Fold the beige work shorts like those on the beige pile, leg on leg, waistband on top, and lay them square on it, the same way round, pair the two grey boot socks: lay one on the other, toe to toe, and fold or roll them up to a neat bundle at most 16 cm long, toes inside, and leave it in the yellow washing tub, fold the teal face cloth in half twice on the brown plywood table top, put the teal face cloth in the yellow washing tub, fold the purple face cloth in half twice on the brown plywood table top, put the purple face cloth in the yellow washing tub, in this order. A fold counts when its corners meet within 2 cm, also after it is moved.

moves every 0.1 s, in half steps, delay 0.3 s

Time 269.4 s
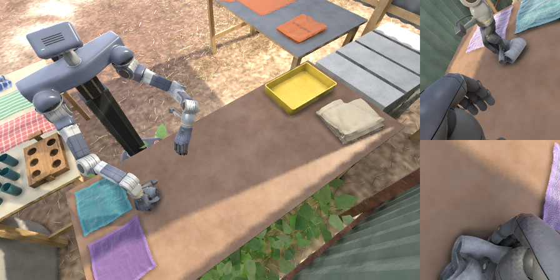C557 R392784342490590542524543413005t517543621i520563625m504563624r487562622l472562609e321739378 L440750403496600492542509590049t515485624i521421625m504421626r487421622l472419609e429733494

hold
Rt502528484l500499500
Rr500498499
hold
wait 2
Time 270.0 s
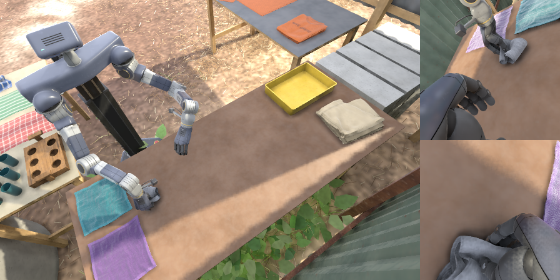C557 R392784343489590543524545414005t518543621i522562625m505563624r487559622l472560609e321739378 L440750403496600492542509590049t515485624i521421625m504421626r487421622l472419609e429733494

R498498504
R497496505
R497488505m500490496
R496480507
R497474505t502529484l500499500
R496474504i498479492
R498472504r501498500
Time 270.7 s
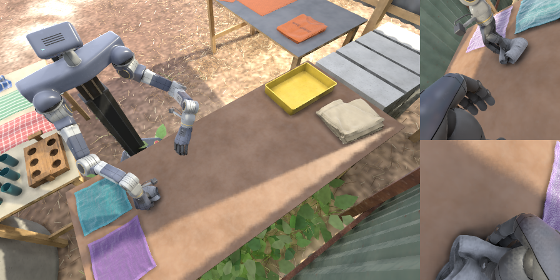C557 R392783343489589544524545414005t518543621i522563625m504562624r487559622l472560609e321738377 L440750402496600492542509590049t515485624i521421625m504421626r487421622l472419609e429733494

R498472504
R497472505m500490496
R497472505i498478491
R498472504
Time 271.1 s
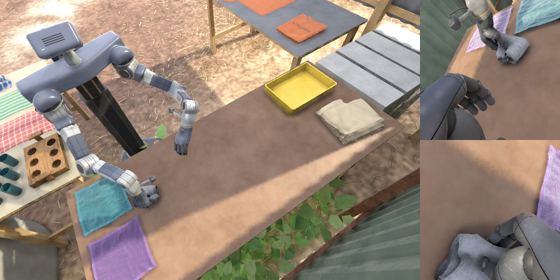C557 R392777344489589543523545414004t518543621i522563625m504562624r487559622l472559609e321738377 L440750403496600492542509590049t515485624i521421625m504421626r487421622l472419609e429733494

R498474504t502529483l500499500
R498480504m501490496
R498486504
hold
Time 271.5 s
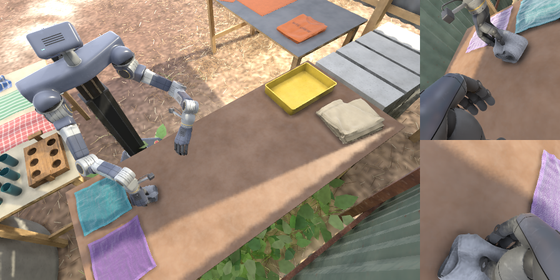C557 R392771345489589543524545414004t519543622i524562625m504561624r488558622l472559609e322736376 L440750402496600492542509590049t515485624i521421625m504421626r487421622l472419609e429733494

Rr500498500
hold
hold
Rt501530483
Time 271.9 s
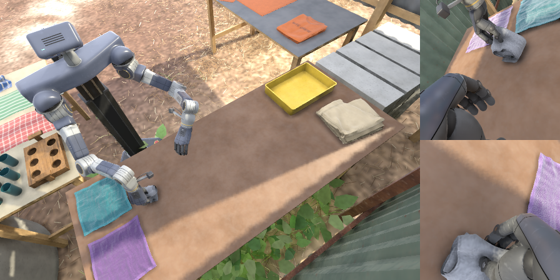C557 R392768345489589543524545414004t519543622i524562625m504561624r488558622l472558609e322735375 L440750402496600492542509590049t515485624i521421625m504421626r487421622l472419609e429733494

R497500501
R498504499
R497508496m500489496
R498514495
R499518493500498500500
R501520494i496478492
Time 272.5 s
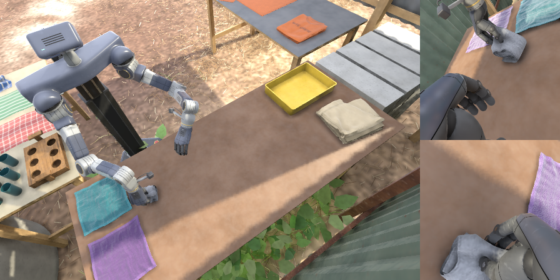C557 R392769345489589543524545414004t519543622i524562625m504561625r488557622l472558609e322736375 L440750402496600492542509590049t515485624i521421625m504421626r487421622l472419609e429733494

R501520494500498500500
R499520493t502531483i496477491l501499500
R499520493499498502500t502531482r500498499
R498516495m501489495
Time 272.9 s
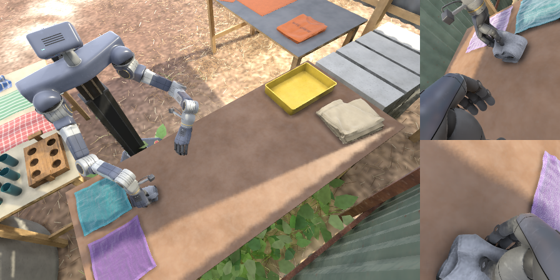C557 R392773343488589544524545414004t519543622i523562626m504561625r488557622l472558609e322736376 L440750402496600492542509590049t515485624i521421625m504421626r487421622l472419609e429733494

R500510496500498500500m501489496
R500504496t502522489i501482493m501493497r500501500l500502500
R500498496t499503498i502492497m501498499r500505500l499505500
R498496495t498486502i502503500m500506500r500509500l499510500
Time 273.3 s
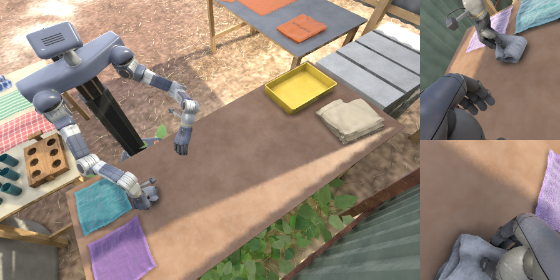C557 R392778341486589543526545415003t517543622i519562626m504560625r488556622l473557609e322736376 L440750402496600492542509590049t515485624i521421625m504421626r487421622l472419609e429733494

R498496495t498488502i501501500m500502500r500506500l500506500
R501498494t498483502i501509501m500509501r500509500l500509500
R501498494t499490501i500504500m500504500r500503500l500504500
R500498496t500492500i500508500m500507500r500507500l500508500
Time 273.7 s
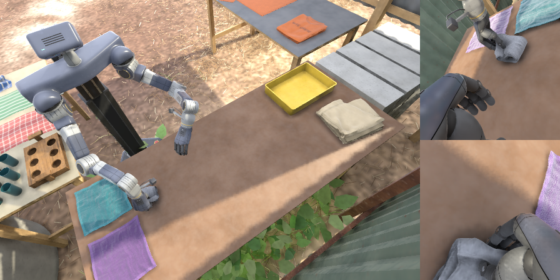C557 R392778340486589543526545415013t516535623i521562625m504563625r488563622l472565609e323735376 L440750402496600492542509590049t515485624i521421625m504421626r487421622l472419609e429733494

R500498496t500499500i500502500m500501500r500502500l500503500
R500498496t500496500i500507500m500506500r500507500l500507500
R498496495t500498500i500503500m500503500r500504500l500503500
R499494493t500496500i500504500m500505500r500505500l501504500
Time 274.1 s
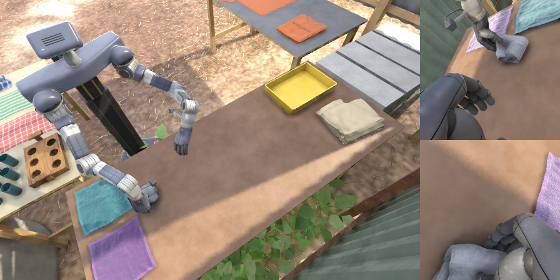C557 R393777338487589543526545415034t515522625i521571626m504571625r488571622l472573609e324734375 L440750402496600492542509590049t515485624i521421625m504421626r487421622l472419609e429733494

R500494491498500499500i500502500
R503492486494502499500t500496500i500504500m500504500r500503500l500504500
R504486479490502497500
R502478483487502496500t500496500i500504500m500504500r500504500l500504500
